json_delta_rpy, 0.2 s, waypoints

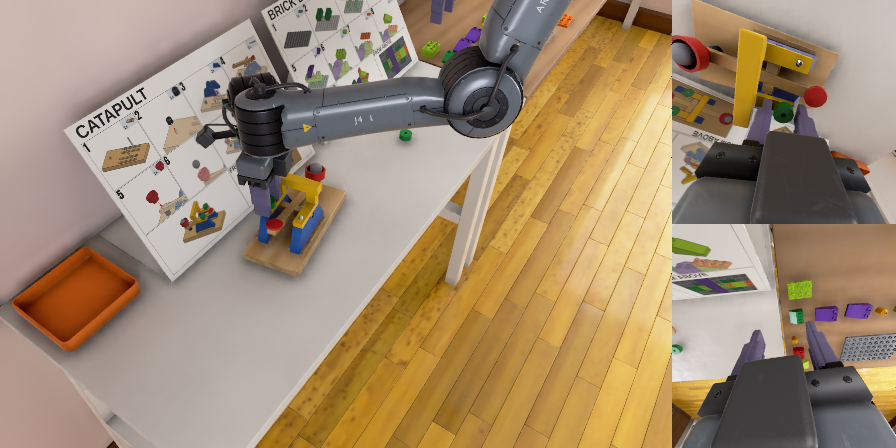R 379 -282 138, 0 0 -100, 0 -100 0, 60. L 405 435 98, -1 0 -100, -22 97 0, 34. Base. Camera -33 975 782, 33 -59 -73, -87 -49 1

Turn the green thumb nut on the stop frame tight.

{"right": {"position": {"x": 0.1, "y": 0.0, "z": 0.0}}, "left": {"position": {"x": -0.1, "y": -0.1, "z": 1.0}, "rotation": {"roll": 0.2, "pitch": -0.5, "yaw": 12.5}, "grip": 0.43}}
